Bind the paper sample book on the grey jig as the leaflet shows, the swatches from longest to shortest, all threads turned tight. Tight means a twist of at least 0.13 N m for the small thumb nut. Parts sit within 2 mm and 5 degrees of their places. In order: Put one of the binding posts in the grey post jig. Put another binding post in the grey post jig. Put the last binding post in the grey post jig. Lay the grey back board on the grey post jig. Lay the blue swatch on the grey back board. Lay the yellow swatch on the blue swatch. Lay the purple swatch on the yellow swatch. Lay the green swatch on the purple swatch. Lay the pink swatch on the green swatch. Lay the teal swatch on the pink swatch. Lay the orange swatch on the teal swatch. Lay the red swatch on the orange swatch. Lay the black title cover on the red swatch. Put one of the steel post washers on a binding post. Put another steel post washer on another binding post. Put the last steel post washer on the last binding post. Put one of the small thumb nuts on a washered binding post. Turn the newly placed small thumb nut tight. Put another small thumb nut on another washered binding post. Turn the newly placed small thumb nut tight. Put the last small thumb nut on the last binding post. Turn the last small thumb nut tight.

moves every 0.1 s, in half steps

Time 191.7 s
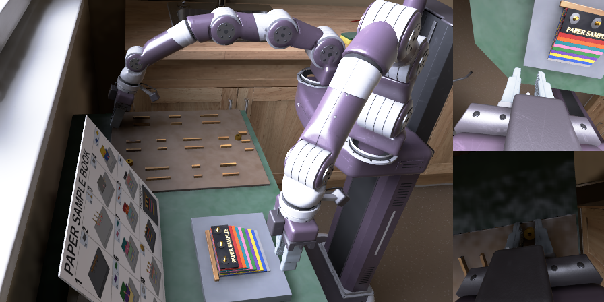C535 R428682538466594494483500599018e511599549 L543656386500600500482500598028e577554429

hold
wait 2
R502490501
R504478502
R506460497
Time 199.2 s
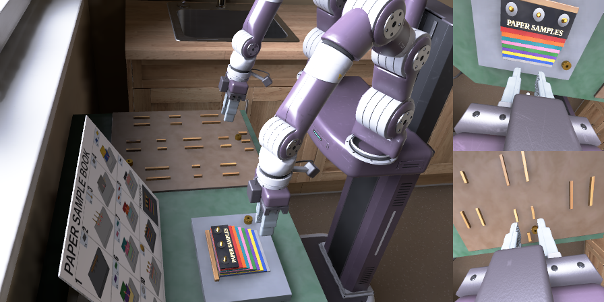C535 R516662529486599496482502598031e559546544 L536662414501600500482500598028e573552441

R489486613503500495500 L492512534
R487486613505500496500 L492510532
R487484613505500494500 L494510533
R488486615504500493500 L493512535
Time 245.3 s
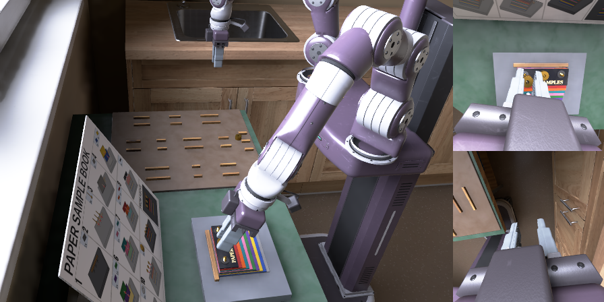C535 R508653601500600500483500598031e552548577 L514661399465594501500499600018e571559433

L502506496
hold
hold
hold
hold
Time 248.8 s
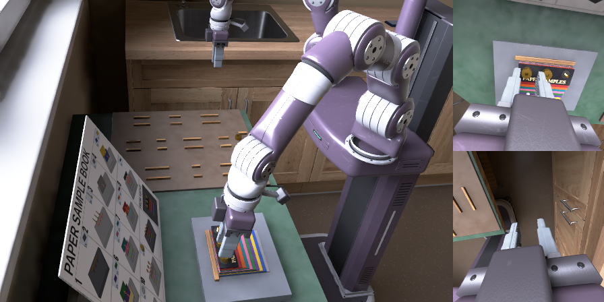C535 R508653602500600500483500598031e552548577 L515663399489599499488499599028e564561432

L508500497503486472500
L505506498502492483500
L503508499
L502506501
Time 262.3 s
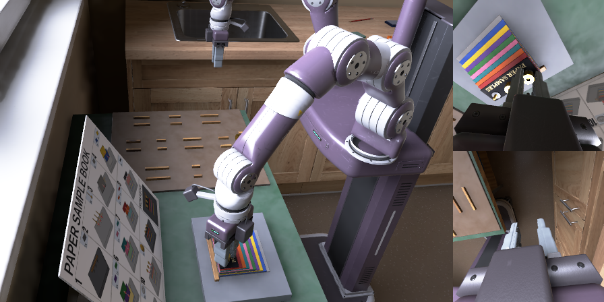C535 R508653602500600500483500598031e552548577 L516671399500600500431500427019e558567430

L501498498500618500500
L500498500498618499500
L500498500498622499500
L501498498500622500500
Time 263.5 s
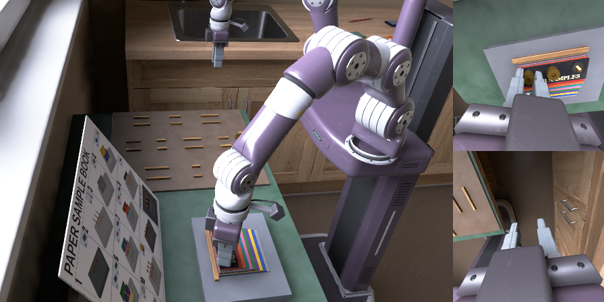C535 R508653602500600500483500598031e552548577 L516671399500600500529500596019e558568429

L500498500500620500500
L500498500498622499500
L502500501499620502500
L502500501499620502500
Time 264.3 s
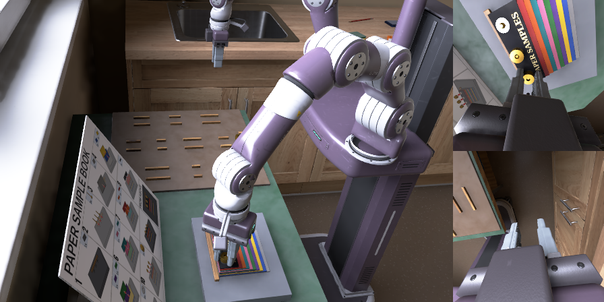C535 R508653602500600500483500598031e552548578 L516671399501600500587499451019e557568429

L502500501499570502500
L502498501499526502500
hold
hold
L500498500500500500510
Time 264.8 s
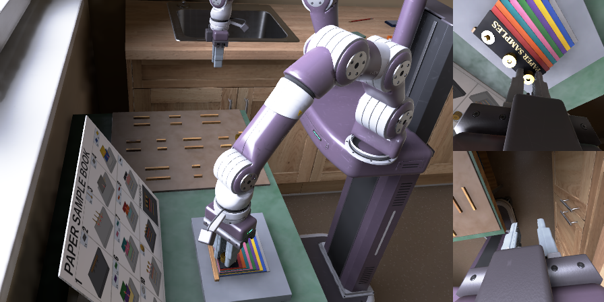C535 R508653602500600500483500598031e552548578 L516671399500600500575500433019e558567429

L500498500500500500507
hold
hold
hold
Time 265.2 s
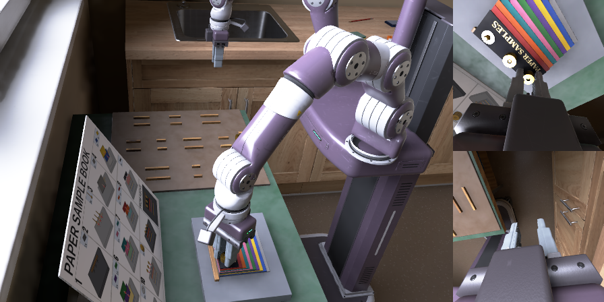C535 R508653602500600500483500598031e552548577 L516671399500600500575500433025e558568429

hold
L503500499500490500500
L503500499500450500500
L502498501502406501500
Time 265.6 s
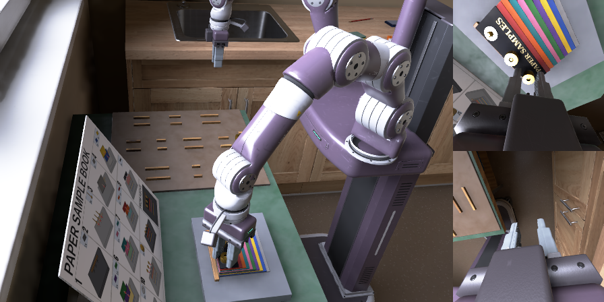C535 R508653602500600500483500598031e552548578 L515671399500600500584499446026e558568429

L502498501501384503500
L503498499500378500500
L502498501500380500500
L500498500500380500500
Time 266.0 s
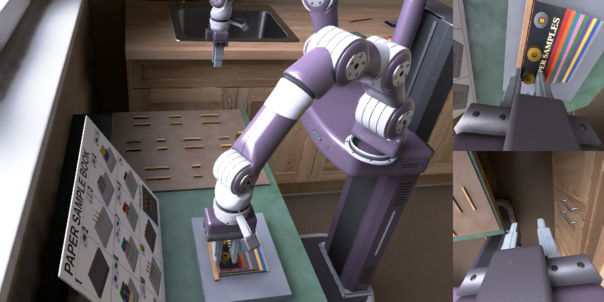C535 R508653602500600500483500598031e552548577 L515671399500600500595500530026e558568429

L502498501500380500500
L502498501502378501500
L502500501502380501500
L503500499500380500500
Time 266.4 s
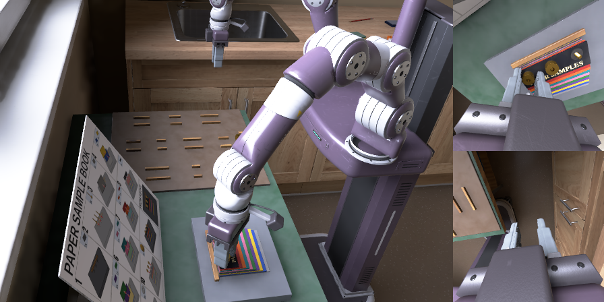C535 R508653602500600500483500598031e552548577 L515671399500600500536500593026e558568429

L503498499500380500500
L502498501500378500500
L502498501502378501500
L502498501501380503500
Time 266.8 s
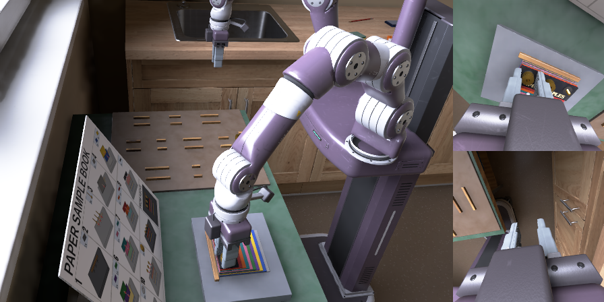C535 R508653602500600500483500598031e552548577 L515671399500600500450500586026e558568429

L503498499499380502500
L502498501500380500500
L500498500502380501500
L500498500502378501500
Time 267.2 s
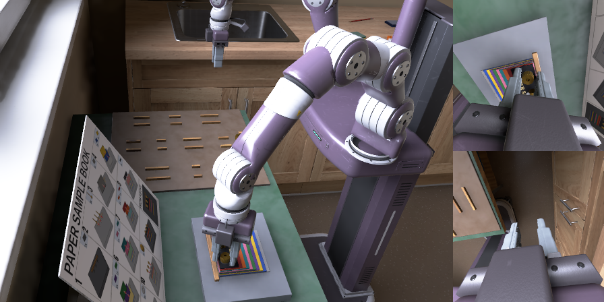C535 R508653602500600500483500598031e552548577 L515671399500600500401500515026e558568429

L502498501502380501500
L502500501499382502500
L503500499499380502500
L502498501500388500474
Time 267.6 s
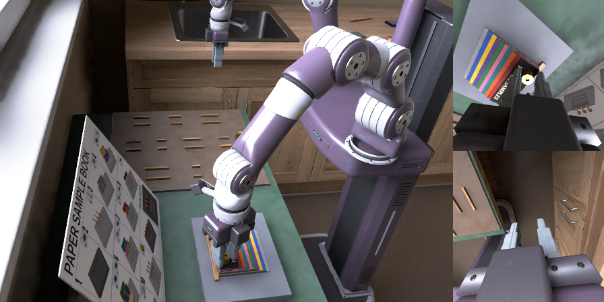C535 R508653602500600500483500598031e552548577 L515671399500600500426500432026e558568429

L502498501502428501500
hold
L503498499500496500500
L502498501500508500500
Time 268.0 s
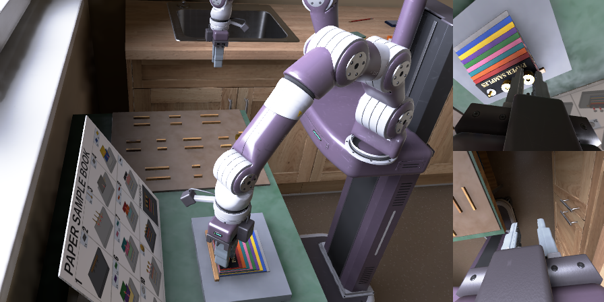C535 R508653602500600500483500598031e552548578 L516671399500600500452500412019e558568429

L500498500500550500500
L502498501500596500500
L502498501500616500500
L503498499500620500500
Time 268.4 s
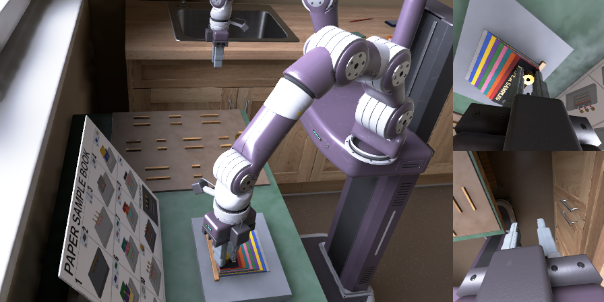C535 R508653602500600500483500598031e552548577 L515671399500600500412500453019e558567429

L503498499500622500500
L501498498498620499500
L500498500498618499500
L500498500498622499500
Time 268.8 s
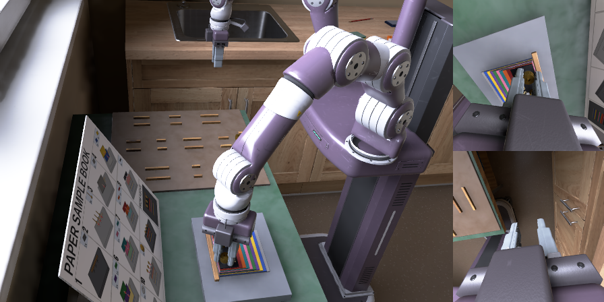C535 R508653602500600500483500598031e552548578 L515671399500600500408500540019e557568429

L501498498500620500500
L501498498500620500500
L501498498497620501500
L501498498497620501500
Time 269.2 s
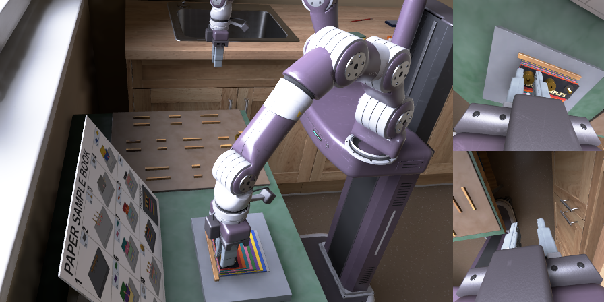C535 R508653602500600500483500598031e552548578 L515671399500600500474500597019e557568429

L501498498497620501500
L501500498498620499500
L501500498498620499500
L501500498497620501500
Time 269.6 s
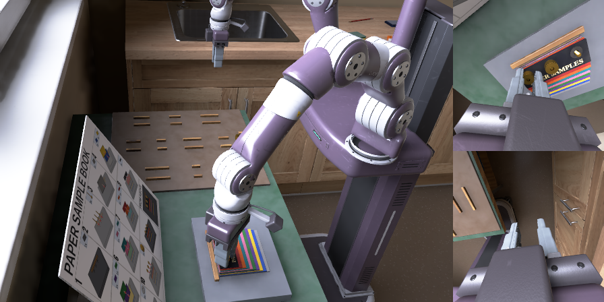C535 R508653602500600500483500598031e552548578 L515671399501600500559499581019e557568429

L501500498499620502500
L501500498499620502500
L501500498497622501500
L501500498497620501500
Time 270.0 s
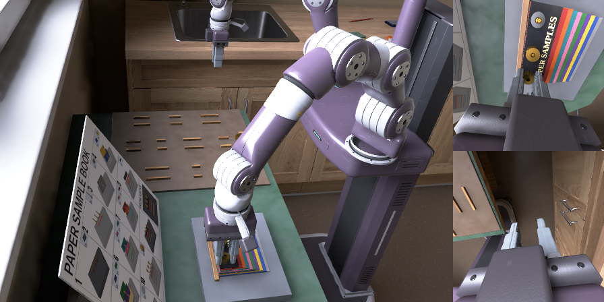C535 R508653602500600500483500598031e552548578 L516671399500600500600500503019e557568429

L500500500500620500500
L500500500500612500500
L500498500499570502500
hold
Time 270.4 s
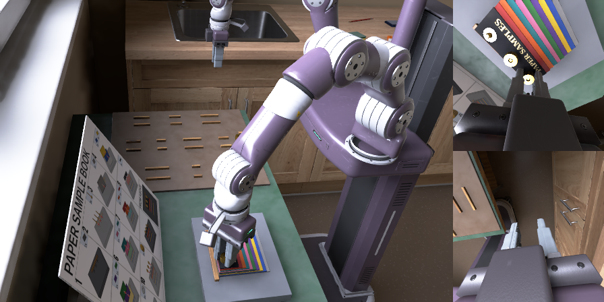C535 R508653602500600500483500598031e552548578 L516672399501600500576500435019e557568429

L501498498499504502500
hold
L500498500499500502510
L500498500500500500507
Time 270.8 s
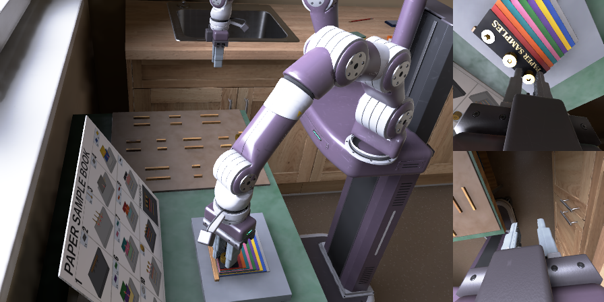C535 R508653602500600500483500598031e552548578 L515671399500600500575500433029e557568429

hold
hold
L503500499499490502500
L504498500499450502500
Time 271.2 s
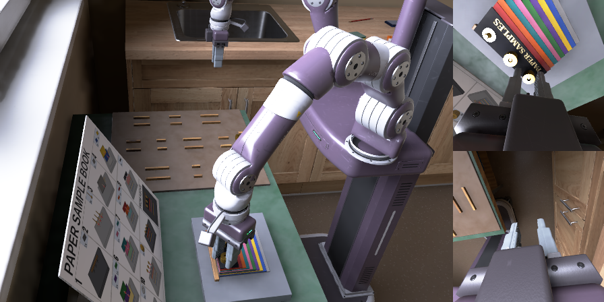C535 R508653602500600500483500598031e552548577 L515672398500600500579500439026e557568429

L504498502500406500500
L502498501502384501500
L500498500502380501500
L502498501500380500500
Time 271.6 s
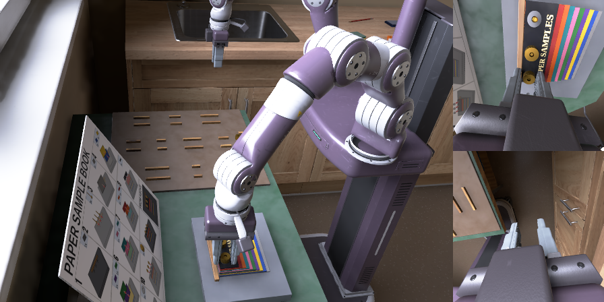C535 R508653602500600500483500598031e552548577 L515671399500600500598500519026e558567429

L502500501500380500500
L502498501500378500500
L502498501502378501500
L502498501502380501500
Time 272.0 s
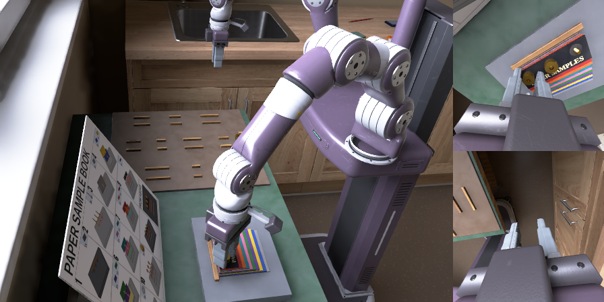C535 R508653602500600500483500598031e552548577 L515671399500600500546500589026e557567429

L503500499502382501500
Re500498500 L503498499500380500500e504508502
L502498501500380500500
L502498501502378501500
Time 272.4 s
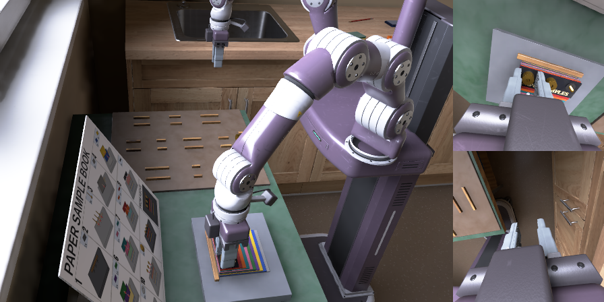C535 R508653602500600500483500598031e552548578 L515672399500600500459500591026e558568430

L502498501502380501500
L500498500500382500500
L500498500500380500500
L503498499499380502500
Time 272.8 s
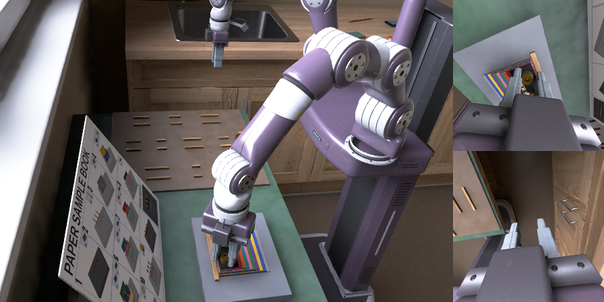C535 R508653602500600500483500598031e552548578 L515671399500600500403501526026e558568430

L503498499501380503500
L502498501501378503500
L502498501502380501500
L502498501500380500500
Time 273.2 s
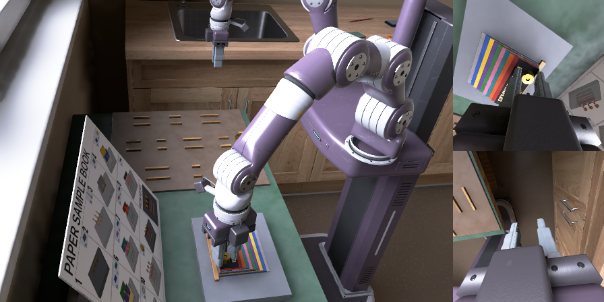C535 R508653602500600500483500598031e552548578 L515671399500600500420500441026e558568429

L502500501500388500474
L502500501500430500500
L503498499500476500500
hold
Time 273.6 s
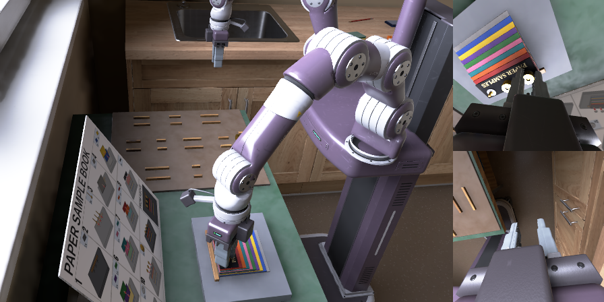C535 R508653602500600500483500598031e552548578 L516672399501600500452500412018e558568429

L500498500499508502500
L500498500499550502500
L500498500500596500500
L501498498500616500500
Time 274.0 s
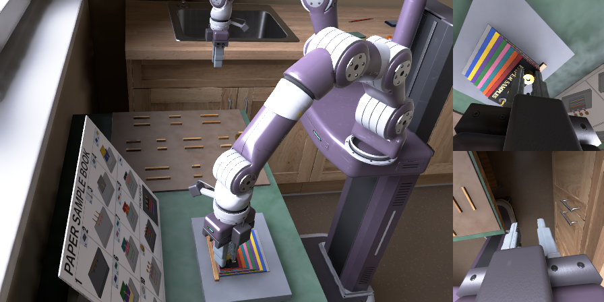C535 R508653602500600500483500598031e552548578 L516672399500600500417500444018e558568430

L501498498500618500500
L501498498499620502500
L501498498497620501500
L501498498498620499500
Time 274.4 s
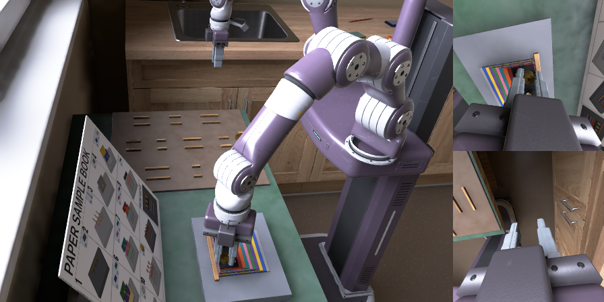C535 R508653602500600500483500598031e552548578 L516672399500600500405500530018e558568429

L500498500498620499500
L500498500500620500500
L501498498499622502500
L501498498499620502500
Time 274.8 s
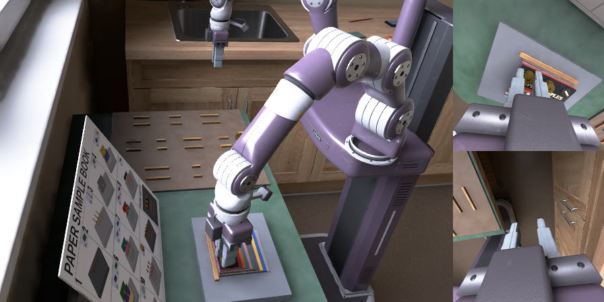C535 R508653602500600500483500598031e552548578 L516672399500600501464499593018e558568429

L500498500497620501500
L500498500498620499500
L500498500498620499500
L500498500499620502500
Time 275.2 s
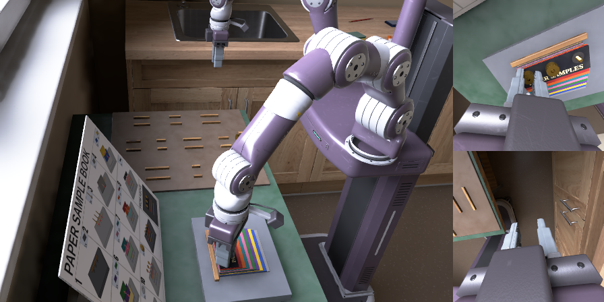C535 R508653602500600500483500598031e552548578 L516672399501600500550499587018e558568429

L500498500499620502500
L500498500499620502500
L500500500499620502500
L500500500499620502500
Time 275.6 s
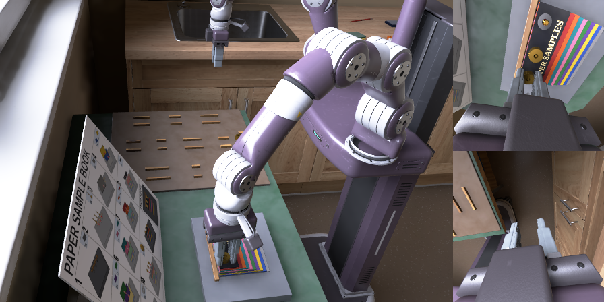C535 R508653602500600500483500598031e552548578 L516672399501600500599499515018e558568429

L500500500499620502500
L500498500499620502500
L500498500499612502500
L500498500499570502500
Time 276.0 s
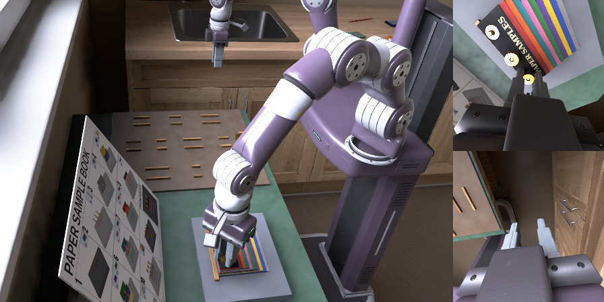C535 R508653602500600500483500598031e552548578 L516672399500600500578500437018e558568429

L500498500499526502500
hold
L500498500500500500500
hold
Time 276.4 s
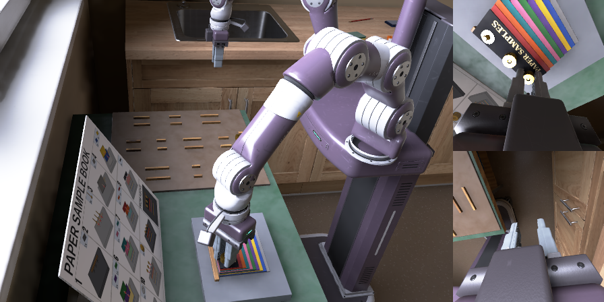C535 R508653602500600500483500598031e552548578 L516672399501600500575499434018e558568429

hold
L500498500499500502510
L500498500499500502508
L502500501500492500500
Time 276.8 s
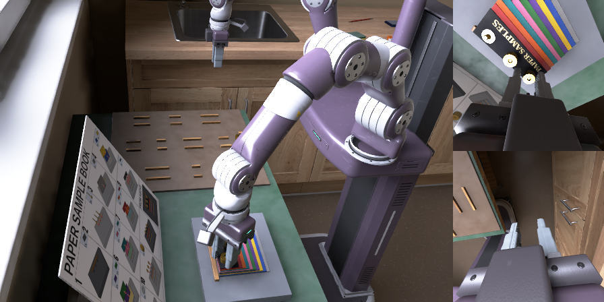C535 R508653602500600500483500598031e552548578 L515672399500600500575500434026e558568429

L504500500502450501500
L504498500502406501500
L502498501500384500500
L502498501500380500500
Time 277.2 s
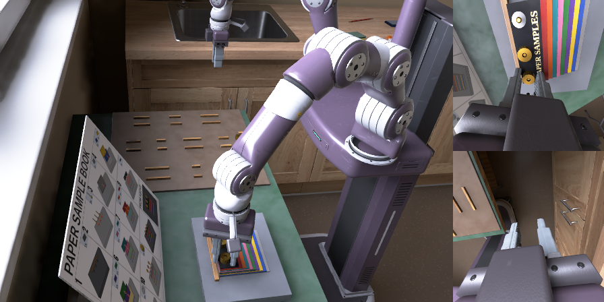C535 R508653602500600500483500598031e552548578 L515672399500600500600500497026e558568429

L502498501499380502500
L502498501499380502500
L502498501502380501500
L502498501502382501500
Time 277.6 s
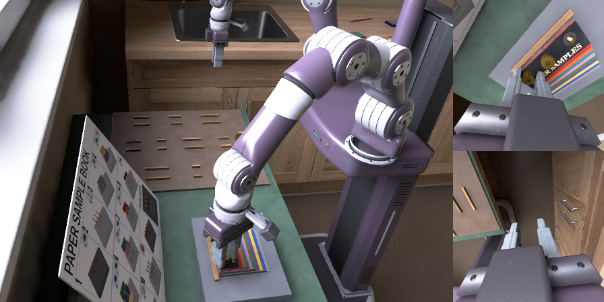C535 R508653602500600500483500598031e552548578 L515672399500600500565500576026e558568429

L503498499502380501500
L502498501502380501500
L502500501500378500500
L502500501500380500500
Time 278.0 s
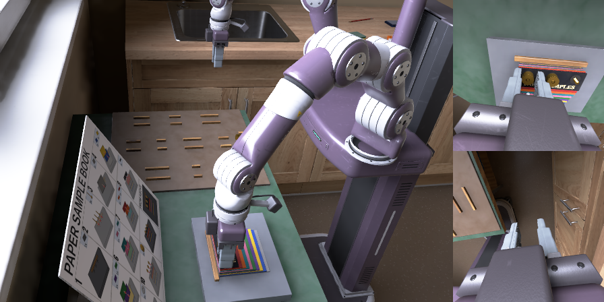C535 R508653602500600500483500598031e552548578 L516672399500600499481501598026e558568430

L500498500502380501500
L503498499502380501500
L503498499502380501500
L502498501500380500500
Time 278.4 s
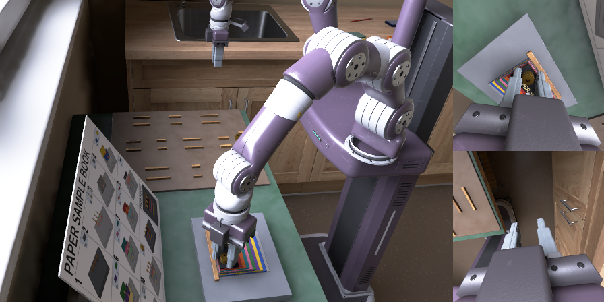C535 R508653602500600500483500598031e552548578 L516672399500600500411500546026e558568429

L502498501500380500500
L500498500499380502500
L500498500501380503500
L502498501501382503500
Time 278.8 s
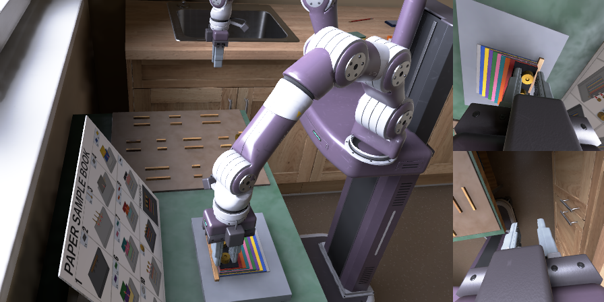C535 R508653602500600500483500598031e552548578 L515672399500600500408500460026e558568429

L503498499502380501500
L503498499500388500474
L502498501500428500500
hold
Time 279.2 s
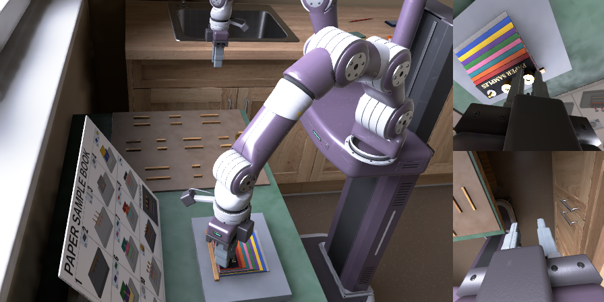C535 R508653602500600500483500598031e552548578 L515672399500600500452500412018e558568429

hold
L502500501500508500500
L502500501500550500500
L502498501500596500500
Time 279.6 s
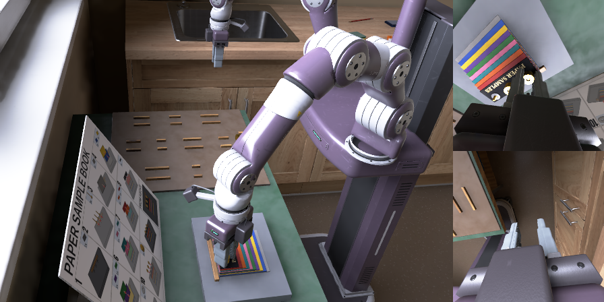C535 R508653602500600500483500598031e552548578 L515672399500600500431500427018e558568429

L502498501500616500500
L502498501500620500500
L502498501500620500500
L503498499498620499500
